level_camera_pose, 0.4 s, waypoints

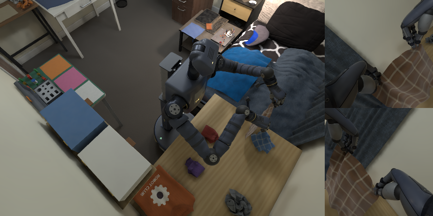R 595 1038 375, 36 93 -11, 89 -38 -26, 0, tips 14 43 125, 22 48 125, 6 50 127, -13 47 122, -27 49 109. L 709 1036 519, 20 93 -31, -49 37 79, 0, tips 15 -55 118, 22 -58 126, 3 -51 124, -12 -48 121, -28 -50 109. Base. Camera 1310, -3 90 44, 100 3 0
R649759344536593489589462474000t500500500i500500500m500500500r500500500l500500500 L677759380520593469451537579000t500500500i500500500m500500500r500500500l500500500 B500500500

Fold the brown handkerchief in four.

R649760344536593490589463474000t506538481i497481490m499487493 L678760380520593469451537579000t504485491i497521491m501506497
